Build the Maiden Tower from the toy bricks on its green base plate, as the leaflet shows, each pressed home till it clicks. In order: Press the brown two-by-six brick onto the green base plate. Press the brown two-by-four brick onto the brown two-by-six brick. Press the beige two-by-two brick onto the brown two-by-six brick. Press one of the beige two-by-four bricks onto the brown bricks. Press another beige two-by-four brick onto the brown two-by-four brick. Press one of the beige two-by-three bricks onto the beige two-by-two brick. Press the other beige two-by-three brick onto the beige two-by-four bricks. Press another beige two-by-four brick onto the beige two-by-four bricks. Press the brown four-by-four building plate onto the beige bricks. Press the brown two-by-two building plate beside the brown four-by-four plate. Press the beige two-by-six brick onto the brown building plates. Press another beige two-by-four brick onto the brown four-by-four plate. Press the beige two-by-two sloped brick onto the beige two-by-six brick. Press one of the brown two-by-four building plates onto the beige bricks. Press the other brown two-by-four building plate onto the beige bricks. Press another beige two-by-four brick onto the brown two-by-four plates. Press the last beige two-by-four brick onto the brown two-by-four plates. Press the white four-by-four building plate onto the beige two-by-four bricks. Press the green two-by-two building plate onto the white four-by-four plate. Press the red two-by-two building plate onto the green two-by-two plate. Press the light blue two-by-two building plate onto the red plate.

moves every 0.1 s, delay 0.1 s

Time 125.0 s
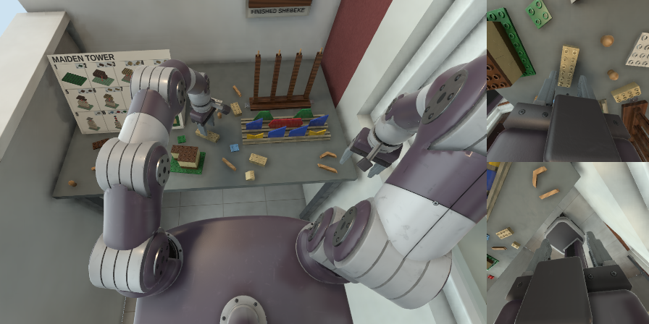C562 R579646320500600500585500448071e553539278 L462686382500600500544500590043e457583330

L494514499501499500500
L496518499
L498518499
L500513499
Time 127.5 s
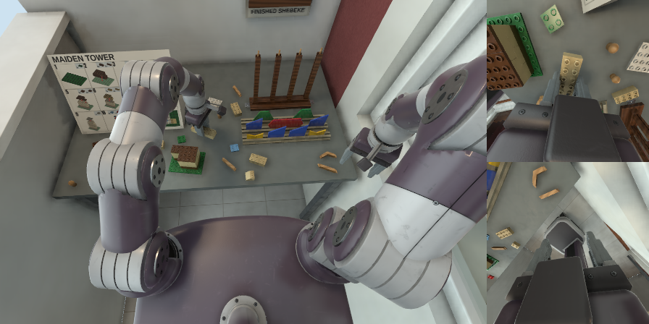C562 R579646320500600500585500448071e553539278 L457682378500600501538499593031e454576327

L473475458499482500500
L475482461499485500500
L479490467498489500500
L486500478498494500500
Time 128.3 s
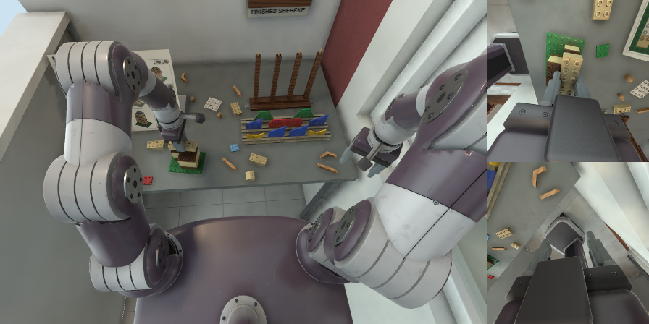C562 R579646320500600500585500448071e553539278 L443673355500600500509500600031e446559314

hold
L499503500
L499507501
L499507500
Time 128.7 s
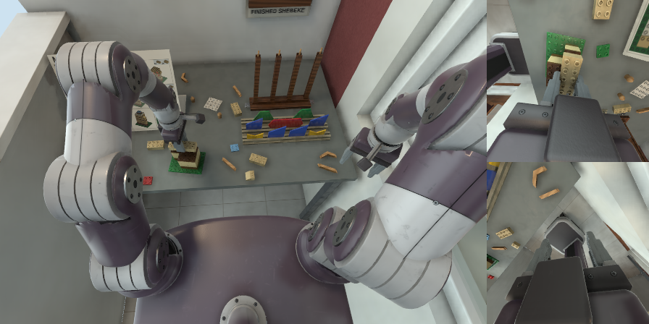C562 R579646320500600500585500448071e553539278 L443674356500600500509500600031e446560315

L500505499
L500505499
L500505499
L500506499
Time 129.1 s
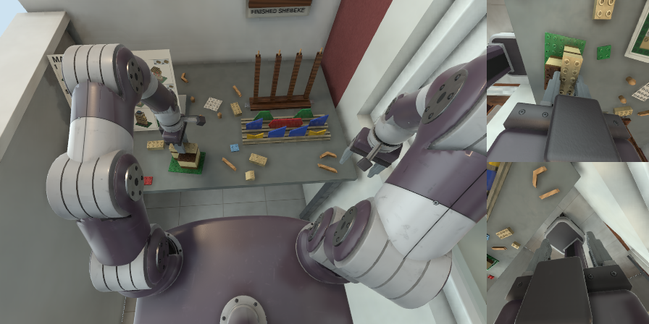C562 R579646320500600500585500448071e553539278 L443677356500600500509500600031e446562316

L500508499
L500510499499500499500
L500513499499500498500
L500515499500500498500
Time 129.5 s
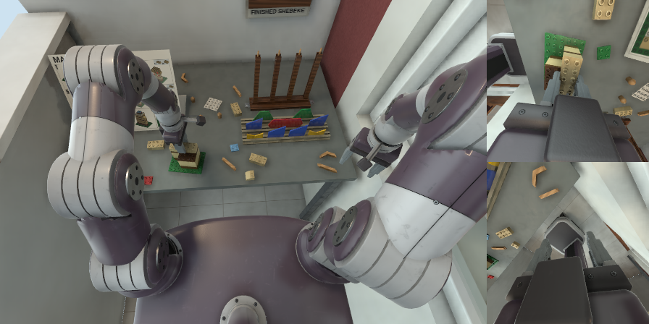C561 R579646320500600500585500448071e553539279 L443677357500600500509500600031e446562317

L500516499501500499500
L500515499501500501500
L499514499500500502500
L499514499499500502500
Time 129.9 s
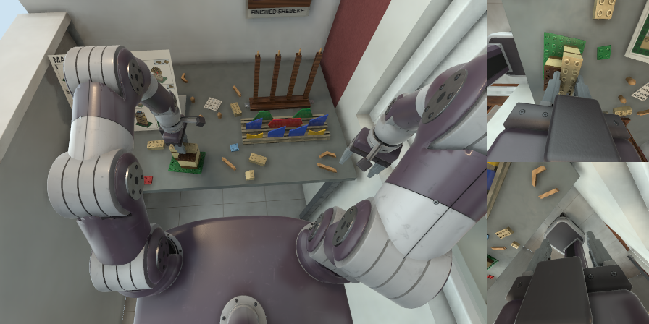C561 R579646321500600501585500448071e553539280 L443678357501600502509498600031e445563318

L499513499498500501500
L499507499498500500500
L500501499499500498500
L500500499
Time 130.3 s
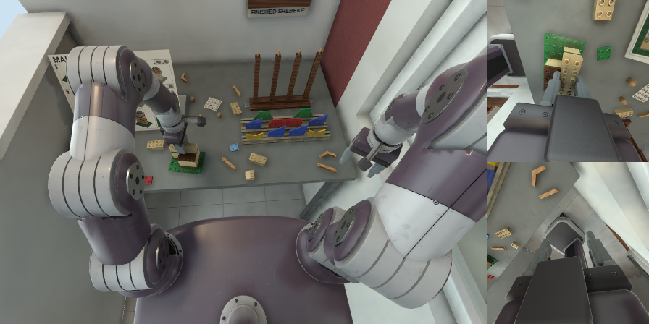C561 R579646320500600500585500448071e553539279 L443677357499600501509499600031e446563318

hold
hold
L500500498500500499514
L500500499500500499509
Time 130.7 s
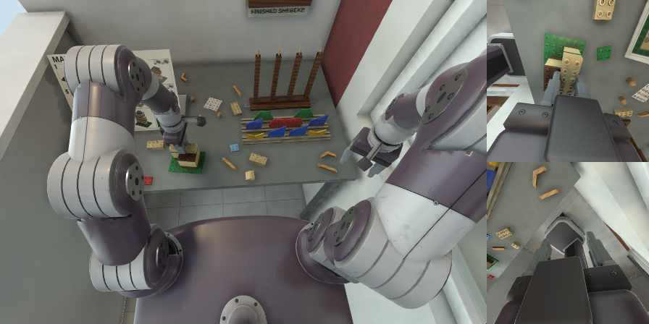C562 R579646320500600500585500448071e553539278 L443677356500600501509500600031e446562317

L500500499
hold
hold
hold
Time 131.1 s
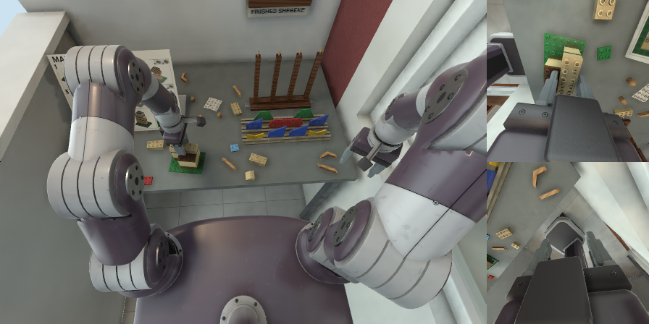C562 R579646320500600500585500448071e553539278 L443678356500600500509500600040e446562316

L500488499
L503479499500502500500
L517480498500509500500
L534488497500518500536
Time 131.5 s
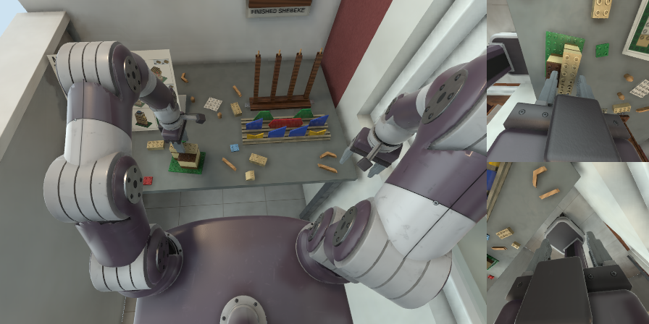C562 R579646320500600500585500448071e553539278 L445672356501600501511499599040e446559314

L549497497500531500500
L558503497500542500500
L559506496500548500500
L556507496500550499500
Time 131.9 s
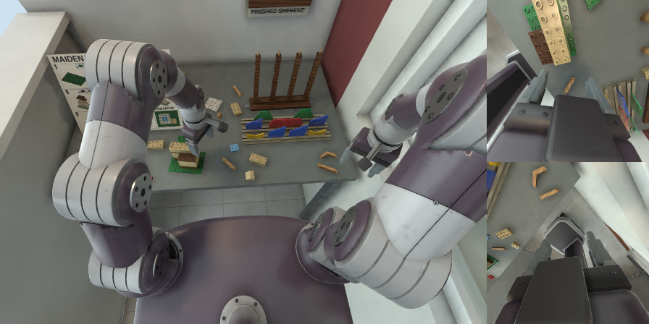C562 R579646320500600500585500448071e553539278 L465672355500600500556500583076e457558313

L554509496500551499500
L553510496500550499500
L555512496500550499500
L556514496500548499500
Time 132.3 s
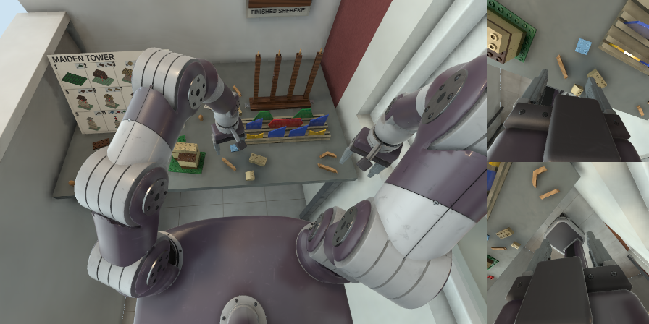C562 R579646320501600500585500448071e553539278 L488676354500600500597500524076e471563314

L553516496500541499500
L545516497500531499500
L532516497500520499500
L518514498501510499500
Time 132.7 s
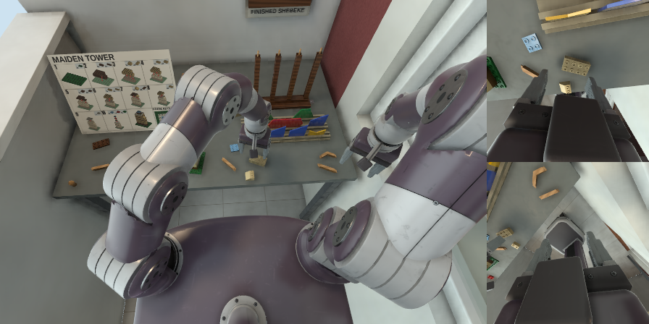C562 R579646320500600500585500448071e552539278 L508682353499600499595501470076e484571314

L507508499501504499500
hold
hold
hold
L499507499
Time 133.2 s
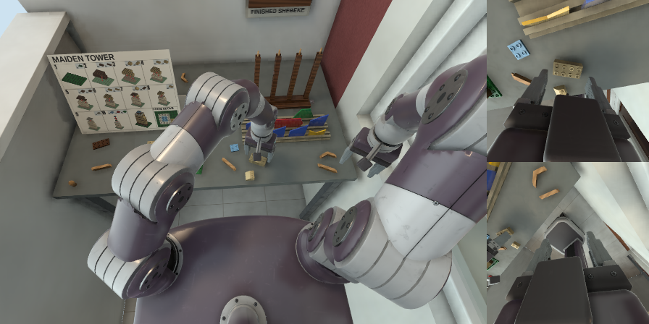C562 R579646320500600500585500448071e553539278 L512685353500600500594500465076e487575314

L498514499500499500500
L498519499
L498518499
L498514499
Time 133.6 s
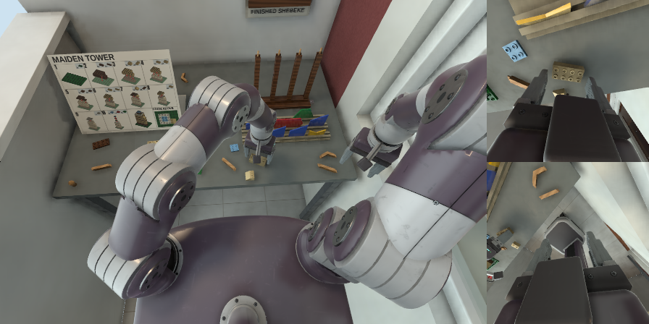C562 R579646320500600500585500448071e553539278 L511690353500600500594500465076e488579316

L499507499
L500503499
hold
hold
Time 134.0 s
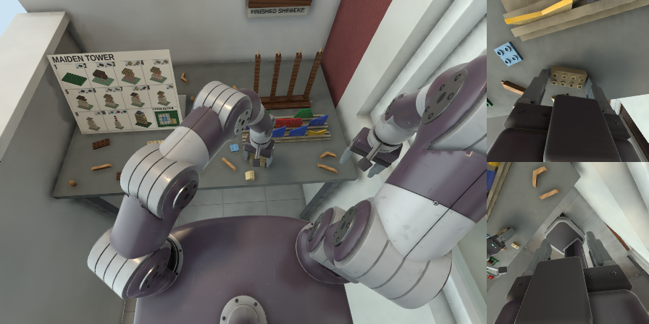C562 R579646320500600500585500448071e553539278 L511695353500600500594500465076e488582317

L499499499500500499460
L499499499500500499460
L499499499500500500460
L499499499500500500490
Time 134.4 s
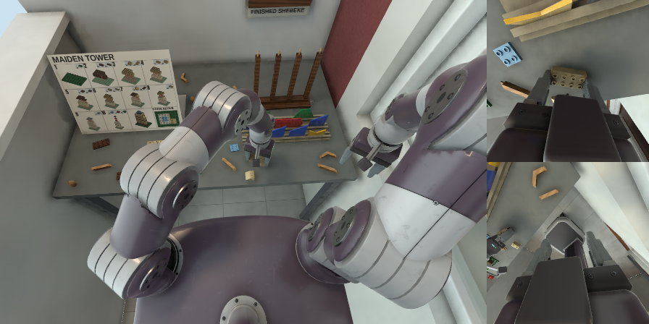C562 R579646320500600500585500448071e553539278 L511695353501600500594499465063e488582317

L499499499500500500490
L499499499501500500490
hold
L499499499500500500500
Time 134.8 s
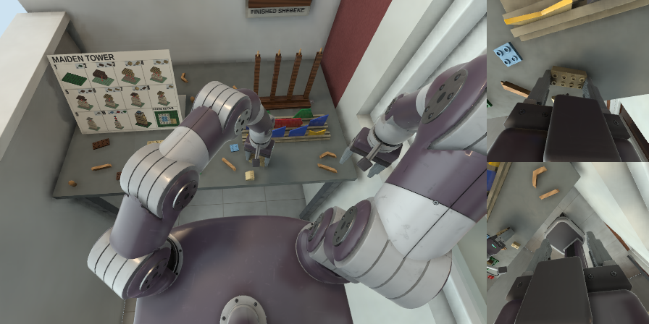C562 R579646320500600500585500448071e553539278 L511695353500600500594500465063e488582317

hold
hold
hold
L499487499
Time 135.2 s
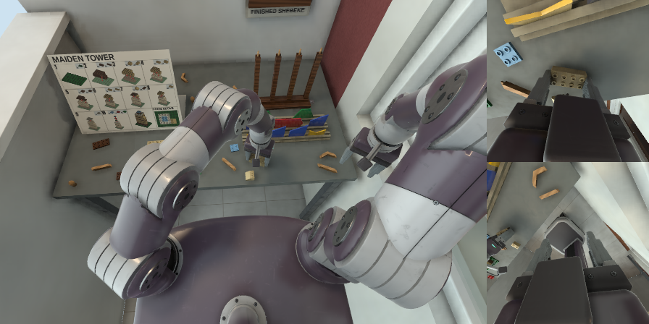C562 R579646320500600500585500448071e553539278 L511695353500600500594500465063e488582317

L498476499
L490472498500499500500
L479474497500498500500
L464475496500496500500
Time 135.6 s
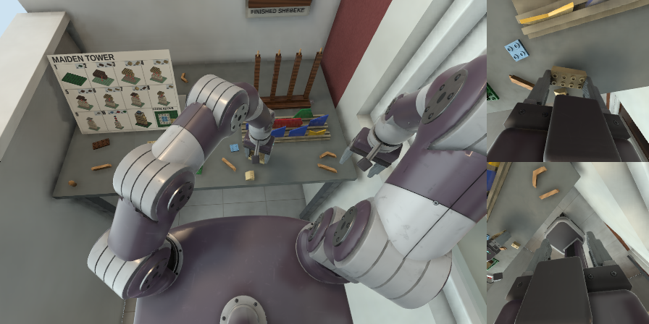C562 R579646320500600500585500448071e552539278 L510687353500600501594500466063e486575315

L452474496499495500500
L445474495499494501500
L442476494499492501500
L440477494500491501500
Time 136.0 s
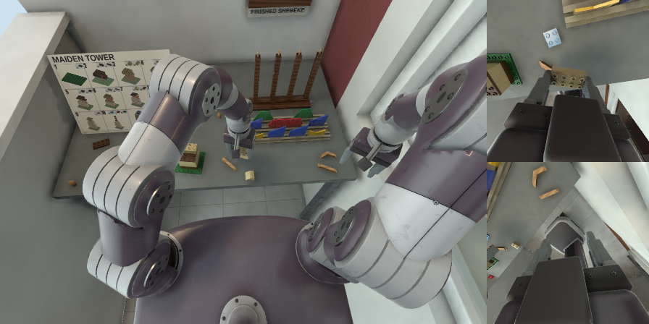C562 R579646320500600500585500448071e553539278 L492677351501600500596499472063e474564312

L439480494500492501500
L437482494500492501500
L440486494499493501500
L445492495499494501500
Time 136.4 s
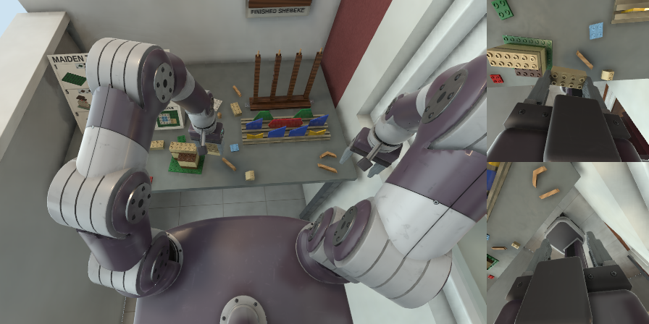C562 R579646320500600500585500448071e553539278 L467668349502600501599499484063e459554308

L454499495500496502500
L469506497500497502500
L483510498
L493508499
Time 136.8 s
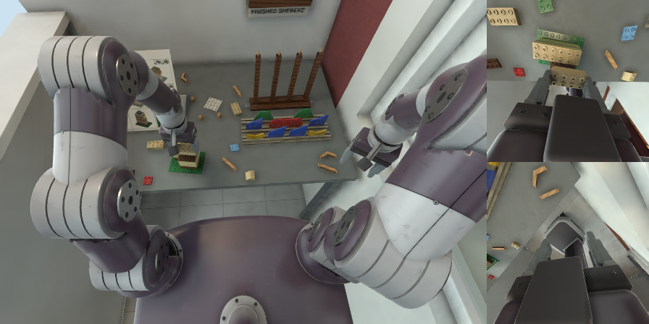C562 R579646320500600500585500448071e553539278 L449667347501600500600499491063e449553307

hold
hold
hold
L499504498
L499508497
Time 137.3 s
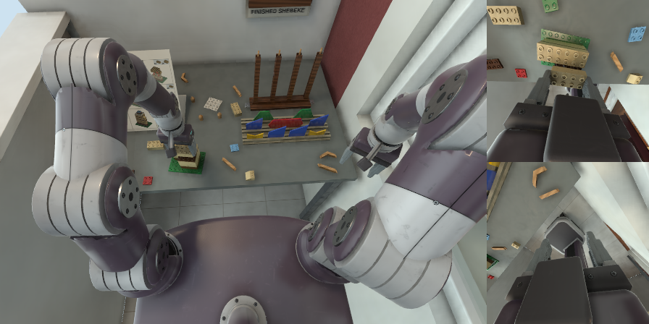C562 R579646320500600500585500448071e553539278 L447670347500600500600500491063e448554308

L499510498
L500510499
L500509500
L500507501
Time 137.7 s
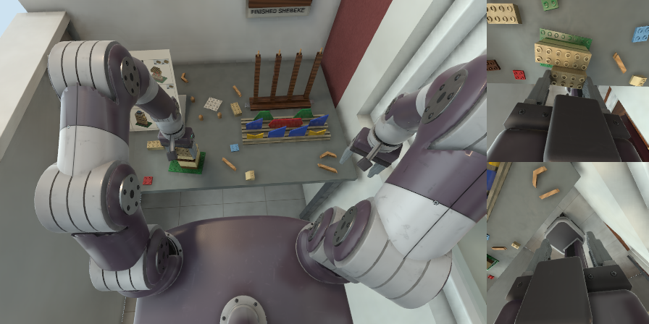C562 R579646320500600500585500448071e553539278 L447674346500600500600500491063e448557310

L500504501
L500502500
L500503499
L500504499
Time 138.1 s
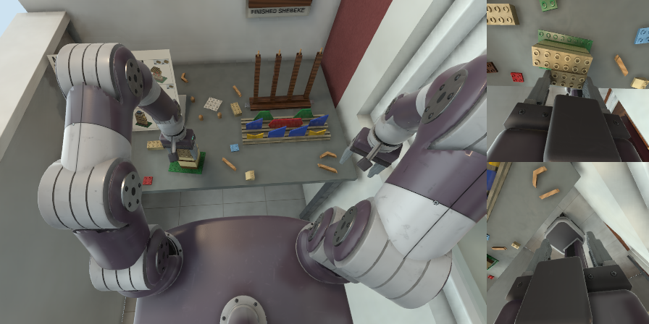C562 R579646320500600500585500448071e553539278 L447676347500600500600500491063e448558312

L499505499500500499500
L499508499499500498500
L500510499500500498500
L500511499
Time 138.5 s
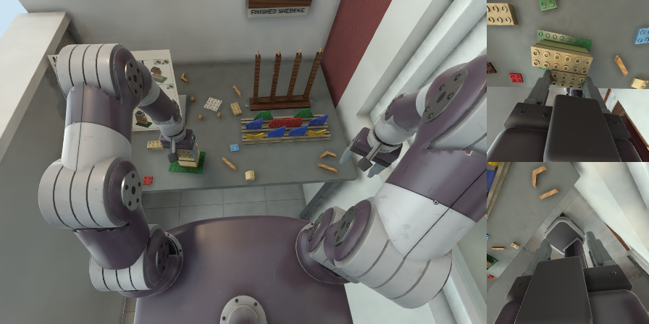C561 R579646320500600500585500448071e553539279 L446677348502600500600498491063e447559313

L499509499501501502500
L499509499501501503500
L499509499499500502500
L499508499498500502500
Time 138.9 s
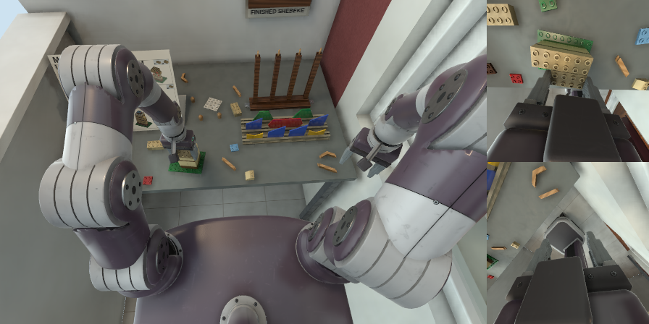C561 R579646320500600500585500448071e553539279 L446677348500600501600500491063e448559313

L499504499499500501500
L499500499500500499500
hold
L500499499
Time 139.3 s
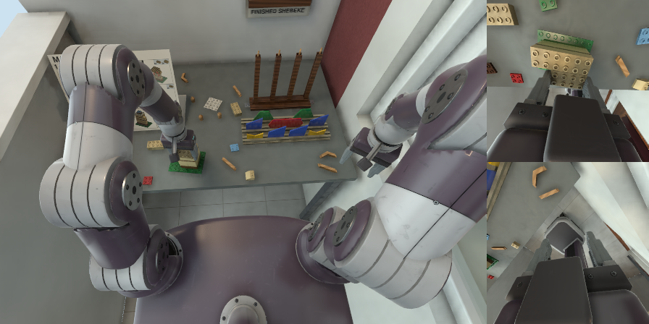C562 R579646320500600500585500448071e553539279 L447677347500600500600500491063e448559313

hold
hold
L500500499500500499514
L500500499500500500508
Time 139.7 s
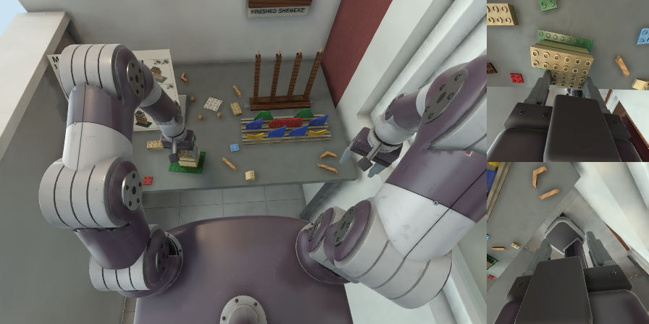C562 R579646320500600500585500448071e553539278 L447677347500600500600500491064e448559312

hold
hold
hold
hold
L500488499
